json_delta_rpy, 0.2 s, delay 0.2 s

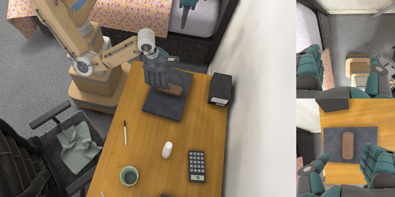R 613 -312 172, 32 9 -94, -8 -99 -12, 106, tips 0 -67 181, 43 64 184, 14 64 184, -14 64 184, -43 64 184. L 652 242 96, 0 0 -100, 0 -100 0, 156, tips 0 97 180, 43 -93 183, 14 -93 183, -14 -93 183, -43 -93 183. Camera 677 -910 1055, -11 45 -89, 97 24 0

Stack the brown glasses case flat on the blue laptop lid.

{"right": {"position": {"x": -8.1, "y": 1.2, "z": 10.3}, "rotation": {"roll": 1.1, "pitch": -1.3, "yaw": 0.3}, "grip": 0.70}, "left": {"position": {"x": 0.0, "y": -0.1, "z": 0.0}}}
